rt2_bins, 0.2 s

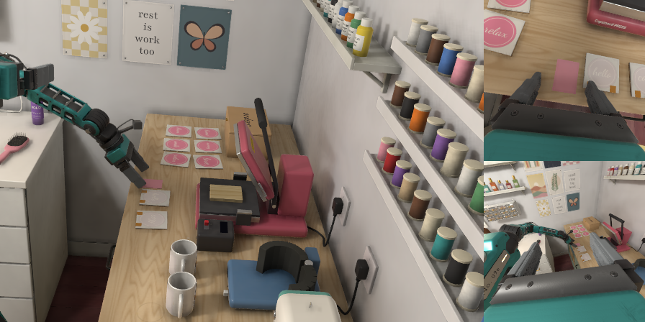R 335 -58 530, 5 98 -20, 100 -4 6, 94. L 427 504 27, 63 8 -77, 13 -99 0, 86. Camera 727 -907 869, -1 88 -47, 99 7 11

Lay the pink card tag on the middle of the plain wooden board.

0 128 128 128 128 128 128 0 128 127 127 129 123 128 92
